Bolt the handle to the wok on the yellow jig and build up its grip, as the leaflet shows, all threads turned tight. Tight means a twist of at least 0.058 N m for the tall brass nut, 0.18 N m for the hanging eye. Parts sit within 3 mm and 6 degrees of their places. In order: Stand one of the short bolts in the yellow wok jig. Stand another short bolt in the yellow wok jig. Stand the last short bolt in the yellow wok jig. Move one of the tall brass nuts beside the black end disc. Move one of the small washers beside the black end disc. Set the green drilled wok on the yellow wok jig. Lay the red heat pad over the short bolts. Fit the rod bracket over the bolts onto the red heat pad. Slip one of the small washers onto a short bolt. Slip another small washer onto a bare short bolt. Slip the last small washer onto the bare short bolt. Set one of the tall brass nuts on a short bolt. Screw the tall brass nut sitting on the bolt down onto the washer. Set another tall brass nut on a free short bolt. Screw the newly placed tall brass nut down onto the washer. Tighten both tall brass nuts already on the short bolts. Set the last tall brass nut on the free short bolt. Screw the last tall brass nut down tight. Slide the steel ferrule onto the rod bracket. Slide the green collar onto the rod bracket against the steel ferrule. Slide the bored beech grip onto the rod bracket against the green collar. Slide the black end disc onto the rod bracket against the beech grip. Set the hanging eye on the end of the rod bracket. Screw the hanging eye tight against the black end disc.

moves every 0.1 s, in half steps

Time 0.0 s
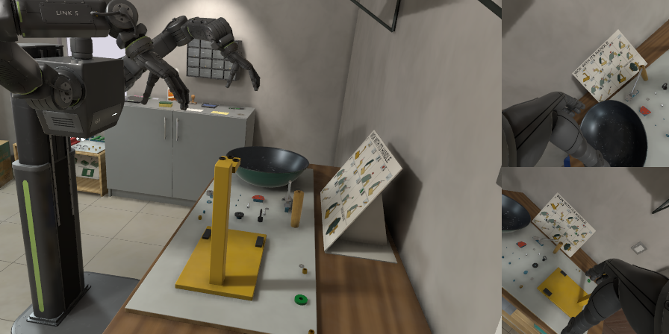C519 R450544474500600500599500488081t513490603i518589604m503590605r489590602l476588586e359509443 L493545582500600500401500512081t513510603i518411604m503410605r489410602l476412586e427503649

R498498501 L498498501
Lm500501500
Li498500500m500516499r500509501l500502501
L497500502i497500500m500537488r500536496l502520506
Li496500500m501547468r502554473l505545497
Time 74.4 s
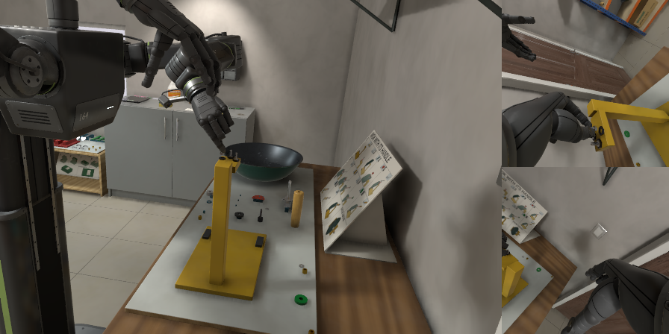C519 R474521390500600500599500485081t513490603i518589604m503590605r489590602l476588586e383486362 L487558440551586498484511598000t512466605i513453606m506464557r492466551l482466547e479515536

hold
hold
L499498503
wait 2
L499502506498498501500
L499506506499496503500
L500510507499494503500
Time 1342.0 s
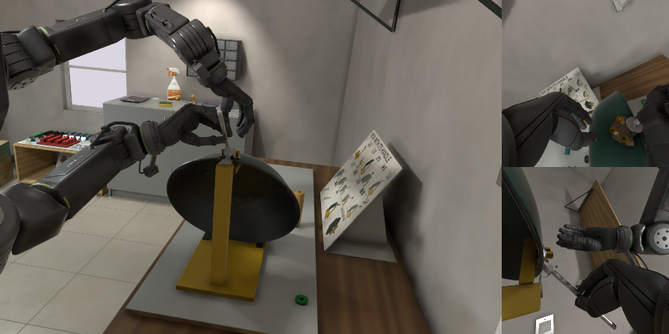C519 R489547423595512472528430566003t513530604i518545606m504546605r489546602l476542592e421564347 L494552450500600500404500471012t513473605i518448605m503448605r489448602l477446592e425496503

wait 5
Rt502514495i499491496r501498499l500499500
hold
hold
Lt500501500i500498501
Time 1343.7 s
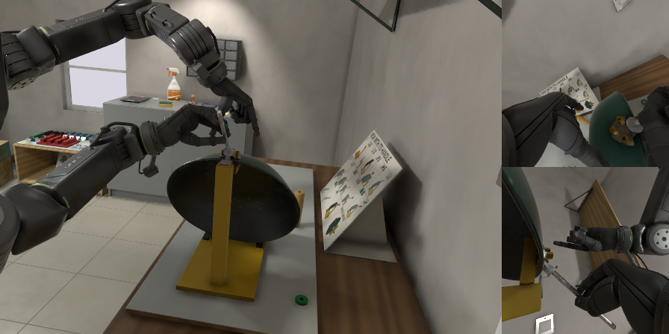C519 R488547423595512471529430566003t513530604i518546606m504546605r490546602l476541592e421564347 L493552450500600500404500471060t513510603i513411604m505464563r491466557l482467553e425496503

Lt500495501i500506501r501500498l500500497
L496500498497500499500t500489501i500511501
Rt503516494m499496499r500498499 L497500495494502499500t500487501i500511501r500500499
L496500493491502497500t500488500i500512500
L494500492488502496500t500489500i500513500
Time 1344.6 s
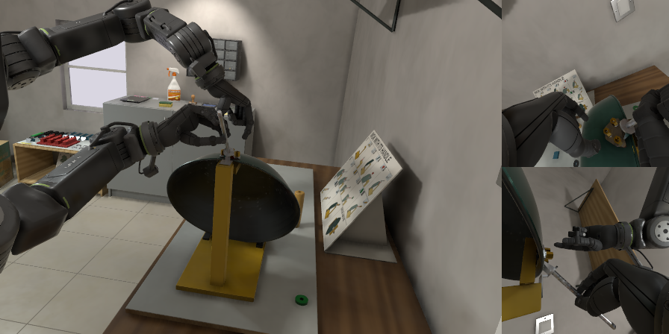C519 R488547423595512471529430566003t513530604i518546606m504546605r490546602l476541592e421564347 L493553447503599488404500473019t513483605i513440605m505464562r492466555l482467550e423499507

L495502489479502494500t500491500i500505500
L495504489481502493500t500491500i500505500
L495504489482502495500t500496499i500506499
L495504489482504495500t500499500i500502500
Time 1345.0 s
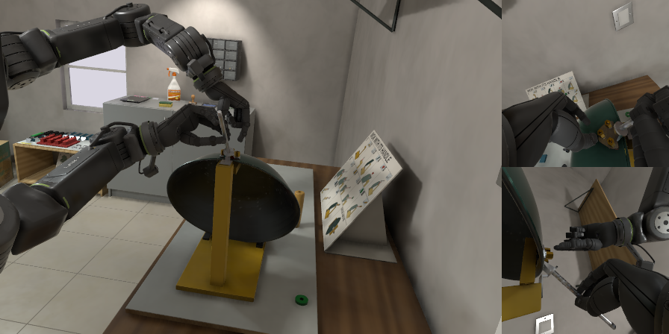C519 R488547423595512471529430566003t513530604i518546606m504546605r490546602l476541592e421564347 L493554445506597476403500474006t513474605i513448605m505464562r492466555l482467550e422502511

L493502490482504495500t500497499i500503499
L494502492485502496500t501489497i501508497m500500499r500500499l501500499
L494502492488502496500t500499500i500501500m500499500r499500500l501500500
L497502492489502498500t500495498i501506498m500500499r500500499l500500499
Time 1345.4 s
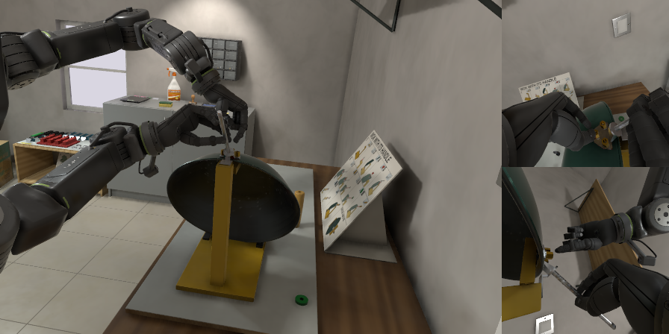C519 R488547423595512471529430566003t513530604i518546606m504546605r490546602l476541592e421564347 L492554444508595468403500476000t513469603i514454604m505464562r492466555l482467549e420505513

L497502492491502497500t499504502i499495502m500500501r500500501l500500501
Rt504516494m499496499
hold
hold
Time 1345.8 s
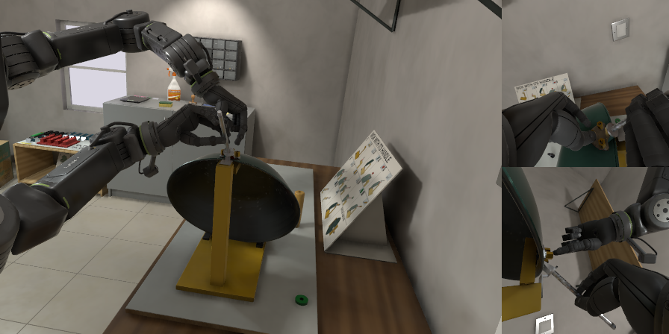C519 R488547423595512471529430566003t513530604i518546606m503546606r490546602l476541592e421564347 L492555443509593464403500477003t512472605i513450605m505464563r492466556l482467550e420506514

Lt500501500i500499500
Rm501495498
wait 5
L497500499
L497504499
L498508501e502496496
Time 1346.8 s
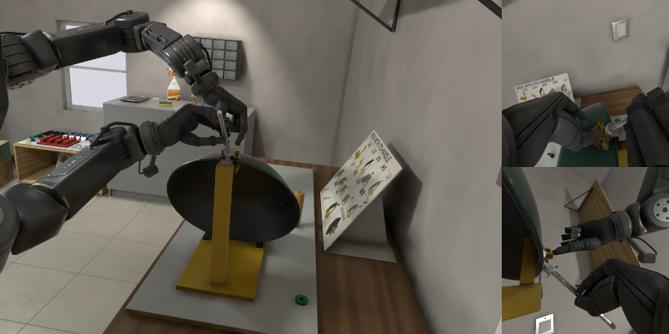C519 R488547423595512471529430566003t513530604i518546606m504546606r490545602l476541592e421564347 L492555443509593464403500477004t512473605i513449605m505464563r492466556l482467550e420506514

L499512498
L499512498
L498512497
L497510499
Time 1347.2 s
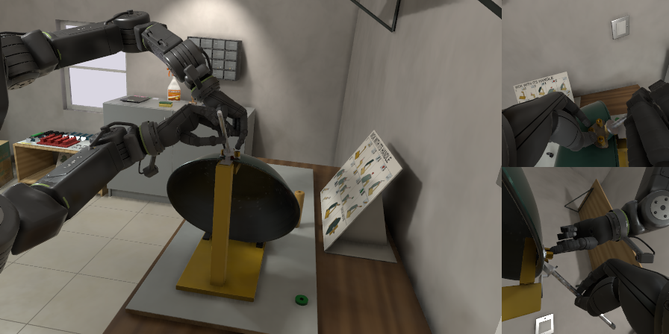C519 R488547423595512471529430566003t513530604i518546606m504546606r490545602l476541592e421564347 L492558443509593464403500477004t512473605i513449605m505464563r492466556l482467550e420506514

L497510499
L497508499
hold
hold
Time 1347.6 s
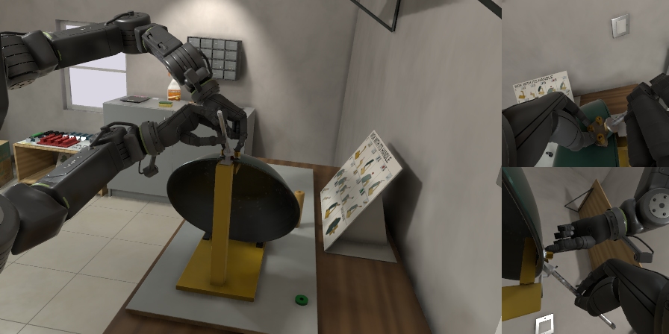C519 R488547423595512471529430566003t513530604i518546606m504546606r490545602l476541592e421564347 L492559443509593464403500477004t512473605i513449605m505464563r492466556l482467550e420507514

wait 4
Lt500494500i500505500
hold
Lt500496500
Lt501495498i501504498
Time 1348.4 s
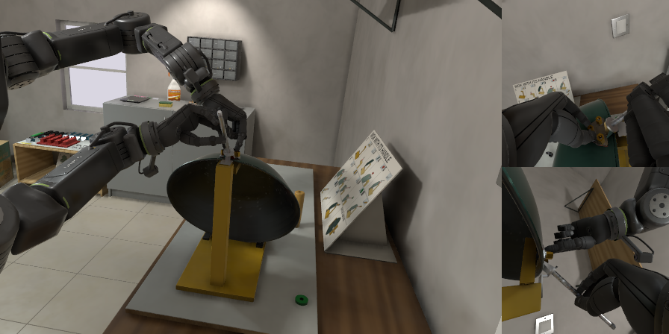C519 R488547423595512471529430566003t513530604i518546606m504546606r490545602l476541592e421564347 L492559443509593464403500477001t512471605i513452606m505464563r492466556l482467550e420507514

Lt502488496i502511496m500500498r500500498l500500498
L498500497t502482493i503517493m500500497
Lt502481492i503517492r500500497l501500498
Lt501480492i503517492m500500497l501500498
Lm500500497r500500498
Lr500500498l500500498
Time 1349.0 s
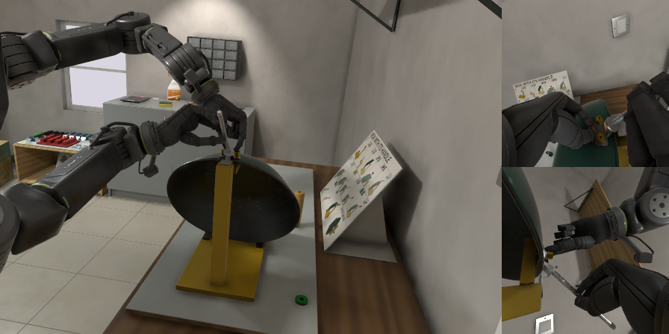C519 R488547423595512471529430566003t513530604i518546606m504546606r490545602l476541592e421564347 L492559443509593463403500477000t512469604i519454605m505463558r492466553l483467547e420507514

Lt503482493i498517493m500500497r500500498l500500498
hold
Lt505482493i498515493m500500497r500500498l500499498
Lt505481493r500500498
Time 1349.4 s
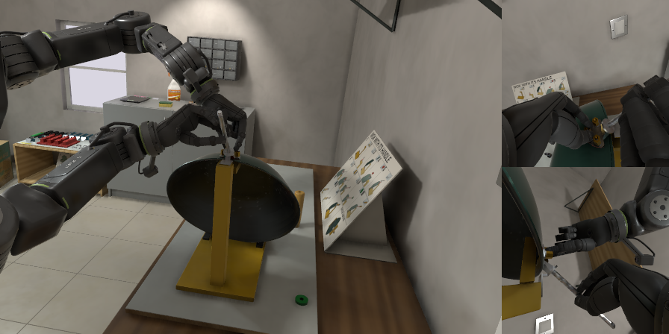C519 R488547423595512471529430566003t514531604i518546606m504547606r489546602l476541592e421564347 L492559442509593463403500477000t509469604i515454605m506463555r492466551l482467545e420506514

Rt502514494i498488495m500494496 Li502517492m500500498r500500498l500499498
Lm500499498r499499498
hold
Ll501499499
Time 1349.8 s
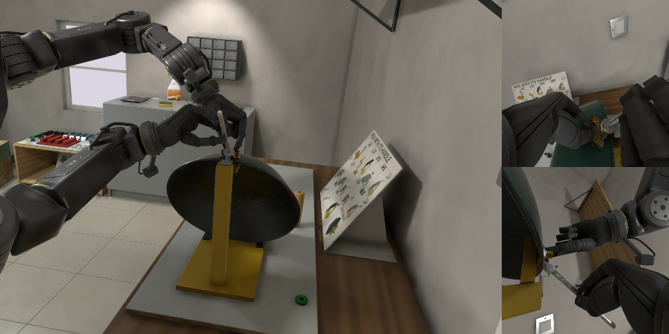C519 R488547423595512471529430566003t514531604i517546606m504547605r489546602l476541592e421564347 L492559442509593463403500477000t509469604i515454605m506463553r492466548l481466544e420506514

Ri500489496 L497498502500500500500
Lr500499499
Lr500499499
hold
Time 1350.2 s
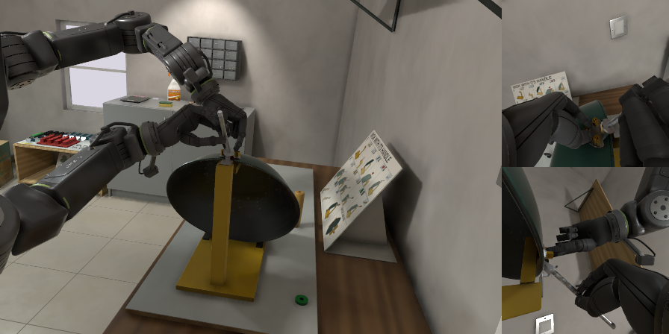C519 R488547423595512471529430566003t513531604i518546606m504547605r489546602l476541592e421564347 L492559442509593463403500478000t509469604i514454605m506462553r492465548l481465543e421506513

L497498499500500500500r499499499
hold
hold
hold
L497498499r500499500
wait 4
Lt506483494i502516493m499500501
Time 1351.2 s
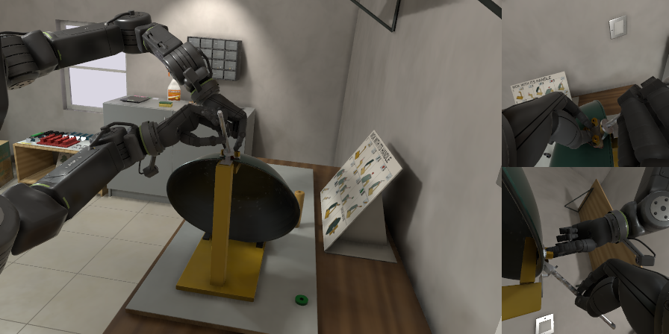C519 R488547423595512471529430566003t513531604i518546606m504546605r489546602l476541592e421564347 L492559441508593463403500478000t508469604i514454605m506462553r492464547l481465543e421506513

Lt506490497i501508497m499501504r500501503l501501503
Lt505500499i499499499m499500505r500501504l501502505
Rt502513495i499489495m500495498 Lt502508501i498485503m500502507r500503506l501503505
Lt503509501i498483504m500501506r500501505l501501505
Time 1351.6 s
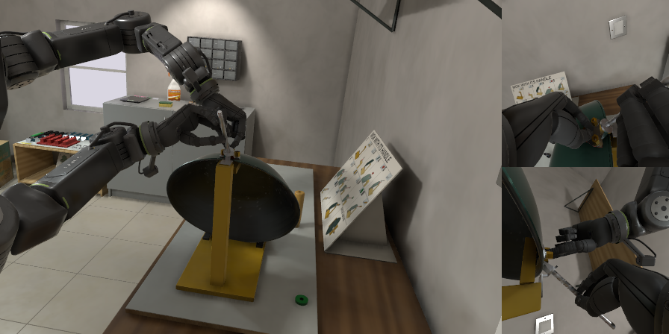C519 R488547423595512471529430566002t514532603i518546606m503546605r490546602l476541592e421564347 L492558441509593463403500478000t510466603i516461601m505463558r492466551l482467547e421506513

Lt503510502i497481505r500500504
Lt504511502i497480505m500499502
Rt501510497m501495498 Lt502508502i498492502
Rt501506499i499491497m500497499 Li499502500
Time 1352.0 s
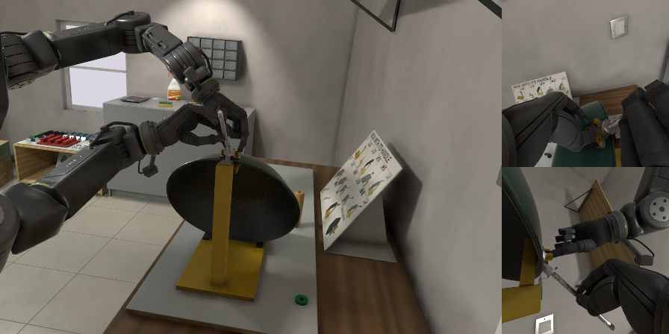C519 R488547424595512471529430566000t514534603i518545605m503545605r490544602l476541592e421564347 L492558442509592463403500477004t514470603i514444606m506463563r492466555l482467550e421506513

Rt501502500i499494498m500498500
Rm500498499r500501500 Lt499508502i499504499
Rt501503499 Li499504499
Lt499509503
hold
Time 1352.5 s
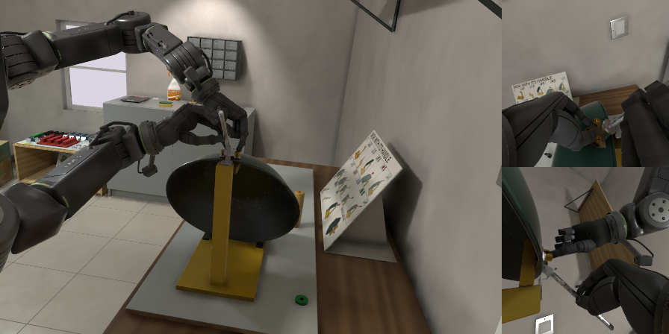C519 R488547424595512472528430566000t513533603i517545605m504545605r490545601l476541592e421564347 L492558442509592463403500477002t514470603i513447606m506463562r492466555l482467550e421506513

Lt499510503
hold
Lt499511502
Lt499512502
Lt498512501
Lt498513501
L495502496t498513501
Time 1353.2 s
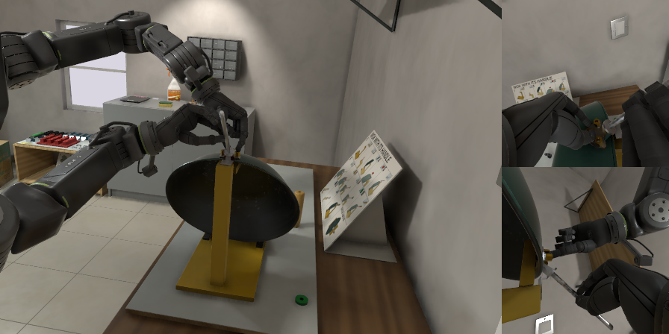C519 R488547424595512472528430566000t513533604i517544605m504544605r490545601l476541592e420564347 L493558442509592463403500477002t513470604i514449605m506463563r492466555l482467550e421506513

L497496499500498500500t498514502
L496492501
L494488499
L494488499
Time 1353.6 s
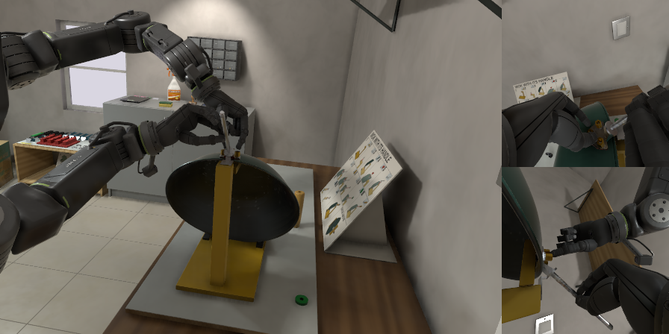C519 R488547424595512472528430566000t513533604i517544605m504544605r490545601l476541592e420564347 L493557443509592463403500476007t513476605i513449605m506463563r492466555l482467550e420506513

L494490499t498511501
Rt500505498m500499500 Lt499501500
L498496501t501492499
Lt501490499
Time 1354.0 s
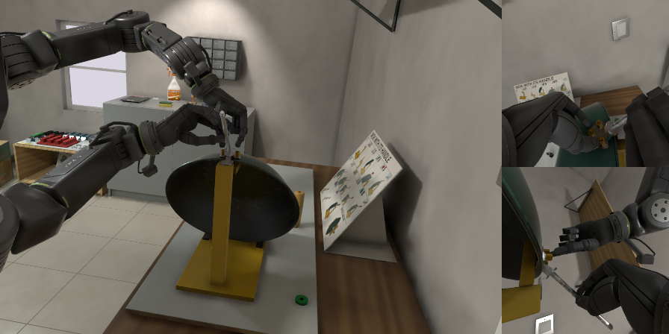C519 R488547424595512472528430566000t513533603i517544605m504544605r490545601l476541592e421564347 L492556443509592463403500476010t512479605i513449605m506463562r492466555l482467550e420506514

Lt501492499
hold
hold
hold
L499498496515494504500
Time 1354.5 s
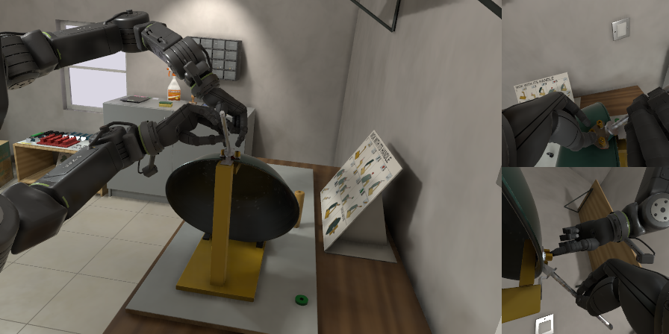C519 R488547424595512472528430566000t513533603i517544605m504544605r490545601l476541592e421564347 L492556443509592463403500476005t512473605i513449605m506463562r492466555l482467550e420506514

L501498494526490507500
L501502494523490506500
L499506496514494503500
L499508498
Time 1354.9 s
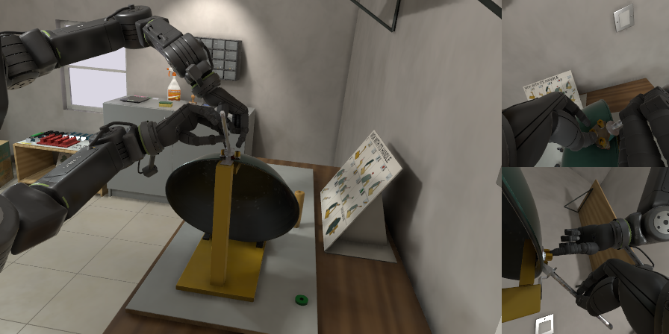C519 R488547424595512472528430566000t513533603i517544605m504544605r490545601l476541592e421564347 L493556443508596474404500472005t512473605i513449605m506463562r492466555l482467550e423503509

R501500497500500500500 L497510499
L498510497
R501500494 L498510497
hold
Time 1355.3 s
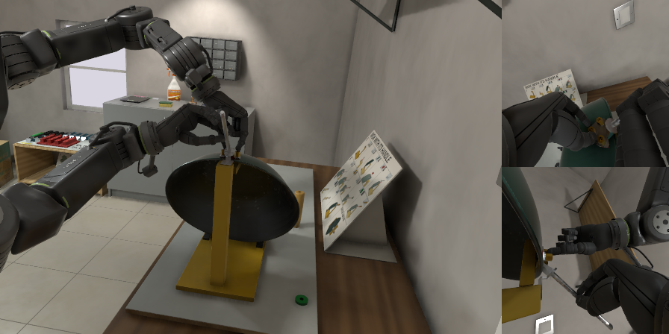C519 R488547424595512472528430566000t513533603i517544605m504544605r490545601l476541592e421564347 L493558443508596475404500472005t512473605i513449605m506463562r492466555l482467550e423503509

L499506498
hold
hold
hold
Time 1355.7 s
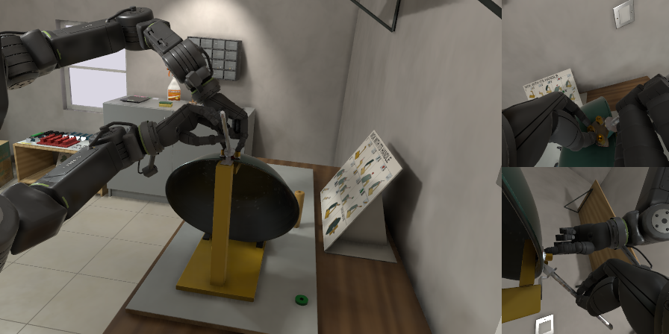C519 R488547424595512472528430566000t513533603i517544605m504544605r490545601l476541592e421564347 L493559443508596475404500472005t512473605i514449605m506463563r492466555l482467550e424504509

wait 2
L498498497t500494500i500505500
hold
L497498495t500494500i500506500
Rt500504499 L498500497t500492499i501507499
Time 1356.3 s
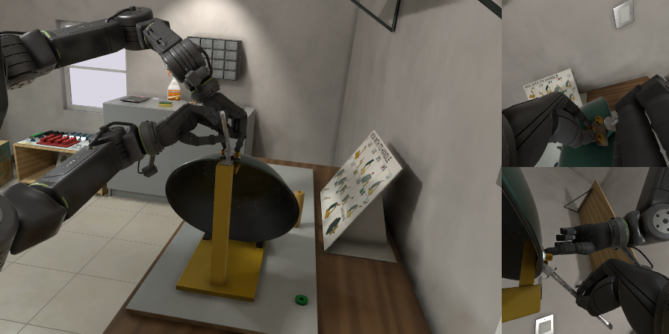C519 R488547424595512472528430566000t513533603i517544605m504544605r490545601l476541592e421564347 L492559443508596475404500472002t512472606i513450606m506464562r492466555l482467550e424504509

Lt500494498i500506498
Lt501488497i502512497m499499499r499500499l500500498
Lm500500498r499500497l501500498
Lm500500497
Lm500500497r500500498l501499498
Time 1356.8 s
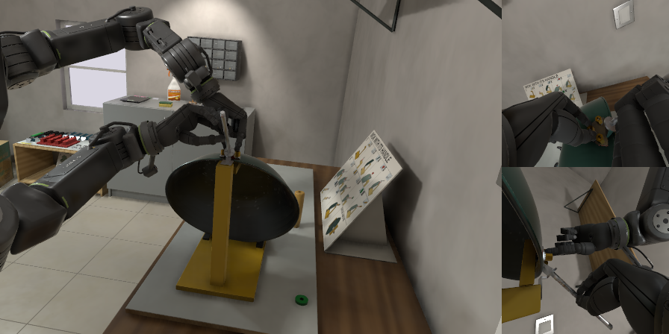C519 R488547424595512472528430566000t513533603i517544605m504544605r490545601l476541592e421564347 L492559443508596475404500471001t513471606i514451607m505464560r492466553l482467549e424504509

Lt500487496i501512496r500500498l501500498
Lm500500498r500500498
Lr500499498l501500498
Lm500500498
Lt500488497i501511497
hold
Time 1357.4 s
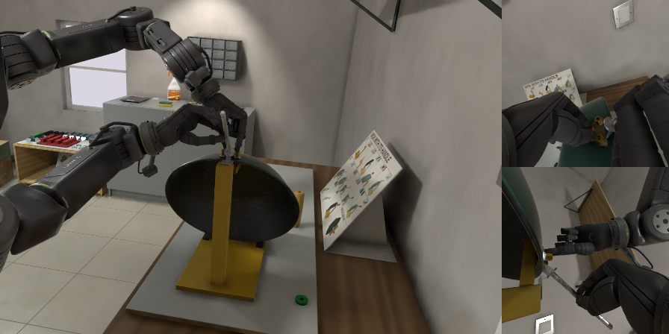C519 R488547424595512472528430566000t513533603i517544605m504544605r490545601l476541592e421564347 L492559443508596475404500472001t513471606i513451607m506463556r492466550l481466546e424504509

L497500499500502500500t500487496
L498500501500508500500i502512496
L498500501500510500500t500486496i502513496r499499499
Rt500503499
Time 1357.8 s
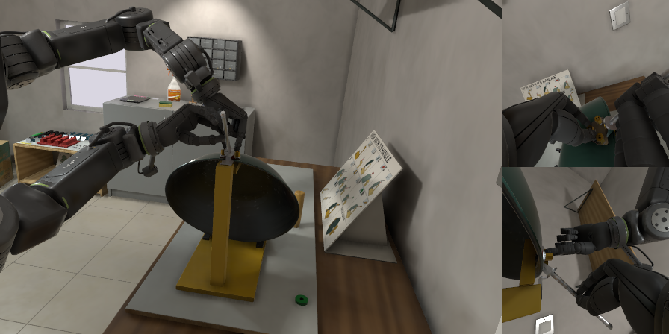C519 R488547424595512472528430566000t513533603i517544605m504544605r490545601l476541592e421564347 L492559443507596474403500475001t514471606i513451607m506463556r492466550l481466546e423504510

hold
Ll500500499
hold
hold
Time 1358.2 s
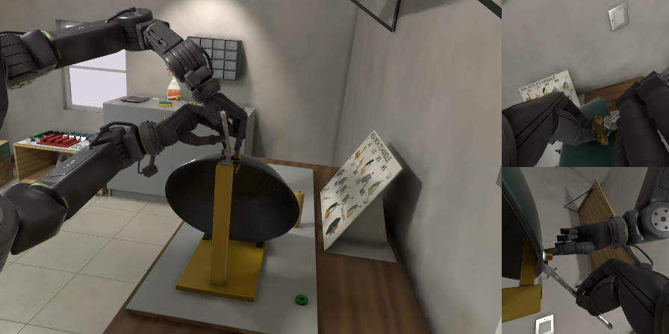C519 R488547424595512472528430566000t513533603i517544605m504544605r490545601l476541592e421564347 L492559443506596474403500476001t514471606i513451607m506463556r492466549l481466545e423504510

Lt500482494i503516494m500500499
L498500501t500481494i503518494m500500498r500499499l501499499
Lt500480493l501499498
Lt499481494i502517494m500500498r500499498
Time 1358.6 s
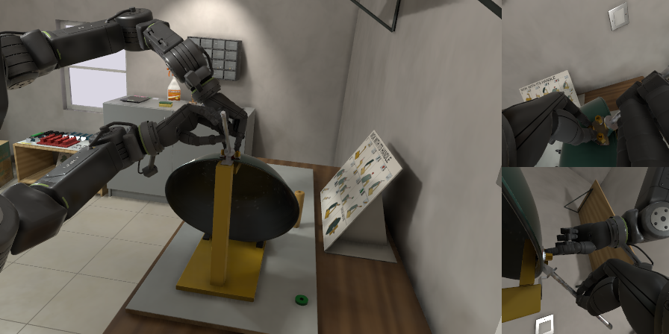C519 R488547424595512472528430566000t513533603i517544605m504544605r490545601l476541592e421564347 L492559443507596474403500476001t515471606i514452607m506463554r492465548l480465544e423504510

Lt499480493i502518493
Lm500499499
Li503518493
hold
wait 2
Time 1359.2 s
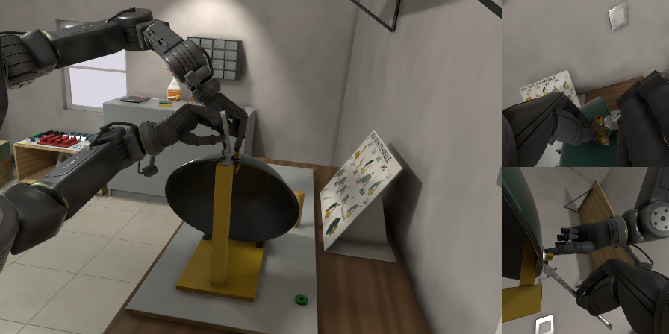C519 R488547424595512472528430566000t513533603i517544605m504544605r490545601l476541592e421564347 L492559443506596474403500476002t516471606i513452607m506462554r492465547l480465543e423504510

hold
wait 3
L499498498500512500500
L499498498500522500500e493500507
L499498498500522500500t498482494i503516494
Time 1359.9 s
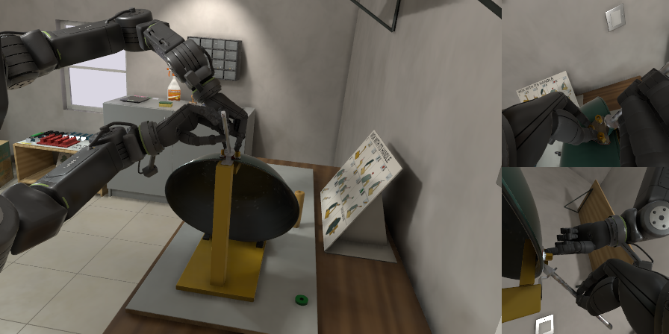C519 R488547424595512472528430566000t513533603i517544605m504544605r490545601l476541592e421564347 L492559443506596474402500479002t516471606i513452607m506462554r492465547l480465543e422505511

Lt498480494i503517494
Ri500494498 Lt498480493i503518493
Lt497484495i501515495
Lt497485495i501514495
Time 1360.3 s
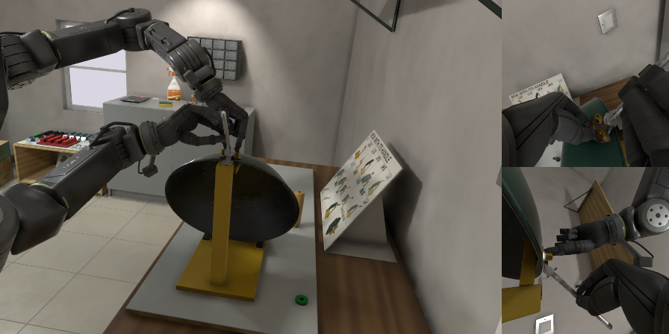C519 R488547424595512472528430566000t513533603i518544605m504544605r490545601l476541592e421564347 L492559443503596474401500487001t516471606i514451607m506462553r492465547l480465543e422504511

Lt497487496i501512496m500500501r500500501
Lm499501502l501501501
Lr500500502
hold
Lm500500501l501500501
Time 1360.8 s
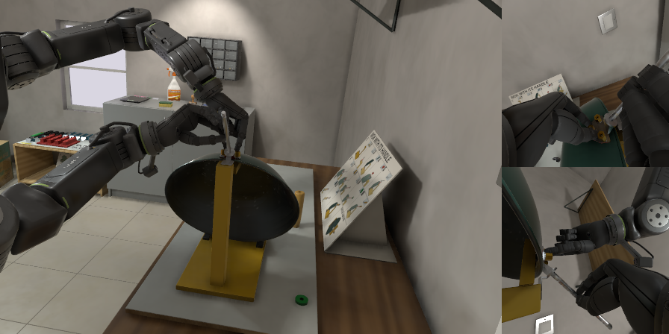C519 R488547424595512472528430566000t513533603i518544605m504544605r490545601l476541592e421564347 L492559443504596474401500487001t516471606i514451607m506463555r492465549l481466545e422504511

Lm500500501
L499500498502506499500t497485496i501514496
L499500498502518499500t498484495i502515495m500499500l501500499
L499500498500522500500t498482494i502517494m500499499r499500499l501499499
L500500500500516500500r499499498l501499498
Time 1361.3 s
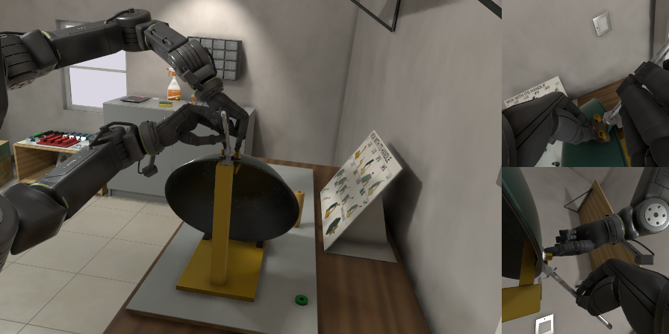C519 R488547424595512472528430566000t513533603i518544605m504544605r490545601l476541592e421564347 L492559443503597474400501492001t516471606i514451607m506463554r492465549l481466545e421505512

Lt499480493i503520493
Li503519493m499500499
Ll501500499
Lt498481494m499499499
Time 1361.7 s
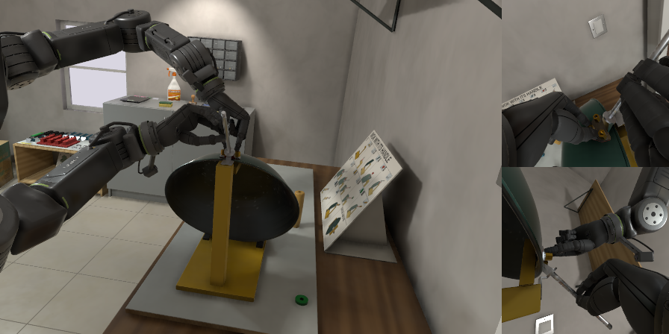C519 R488547424595512472528430566000t513533603i518544605m504544605r490545601l476541592e421564347 L492559443501597474400500497001t517471606i514451607m506463554r492464547l481465543e421505513

Lt497482494i502518494
Lt497480493i501519493
Lt497481494i501518494
Lt497482494i499517494m500500501l501500500
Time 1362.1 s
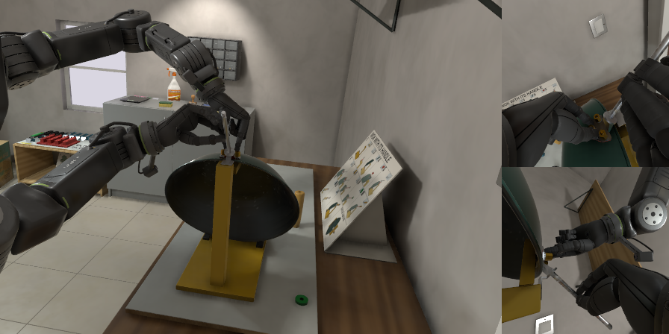C519 R488547424595512472528430566000t513533603i518544605m504544605r490545601l476541592e421564347 L493559443501597474400500497002t517471606i518451607m505462553r492464547l480465543e421505513

hold
Lt499484495i499515495r500500501l501500501
R501500497 Lt500483495m500501502l501501501
Lr500501501
Li502515495
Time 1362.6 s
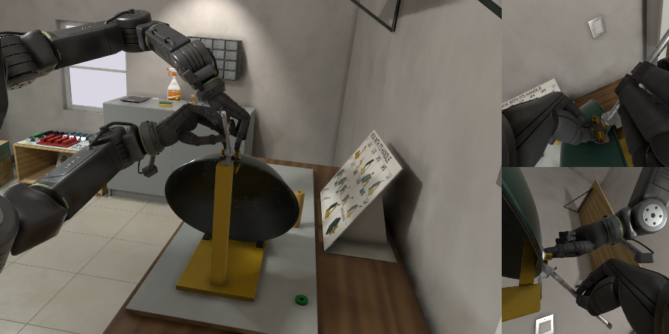C519 R488547424595512472528430566000t513533603i518544606m504545605r490545601l476541592e421564347 L493559442501596474400500497001t514471606i514452607m505463554r492465548l480466544e421505512

Lr500500501l501500501
hold
Lm500499501r500500501
Rt501502500
Lm500500501
Lt500484495m500500501l501500500
L497500507t500487496i501511497m500500502r500501501l502500501
L497500509t499494497i499504498m500500504r500501504l502501503
Lt499500498i499498499m500500505r500501505l501501505
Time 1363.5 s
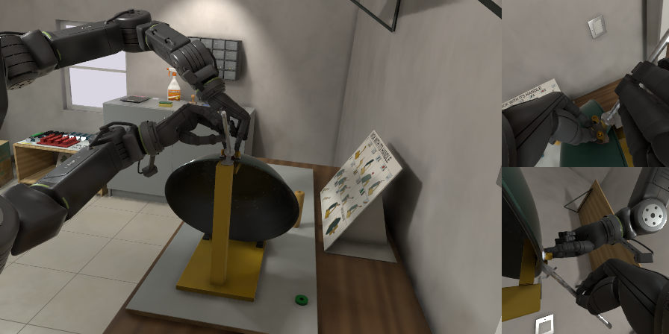C519 R488547424595512472528430566000t513534604i518545606m504545605r490545601l476541592e421564347 L493559442501596474400500498001t514472606i515452607m505463557r492465551l481467546e421505512

Lt499501498i498496498m500500505
Li499497499r500501503l501500502
hold
Rt501503499i499493497m500498500l501499500
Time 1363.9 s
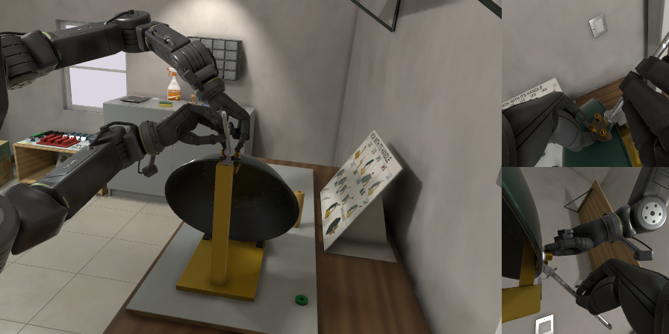C519 R488547424595512472528430566000t513533604i518544605m504544605r490545601l476541592e421564347 L492559444501596474400500497004t513473604i514451605m505462563r492466555l482468550e421506513

Rt501504499m500499500 L498498494
hold
hold
hold
